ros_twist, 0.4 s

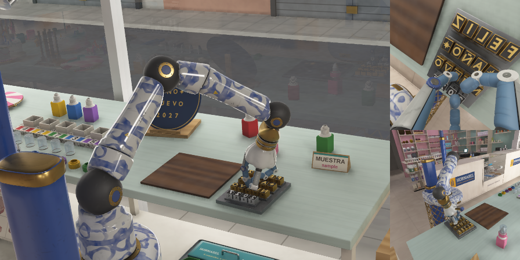R 469 -230 47, 9 38 -92, -18 -91 -39, 10, tips 0 -1 146, 16 10 108, -17 10 109. Base. Camera -1085 -830 938, 83 41 -39, 41 -91 -9

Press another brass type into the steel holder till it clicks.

twist: {linear: {x: -0.006, y: -0.030, z: 0.057}, angular: {x: 0.00, y: 0.00, z: 0.00}}
gripper: {position: 0.010}
thumb: {thumb_x: 0.000, thumb_y: 0.004, thumb_z: 0.000}
index: {index_x: 0.000, index_y: 0.000, index_z: 0.000}
middle: {middle_x: 0.000, middle_y: 0.000, middle_z: 0.000}
cmd_vel: {linear: {x: 0.000, y: 0.000}, angular: {z: 0.000}}
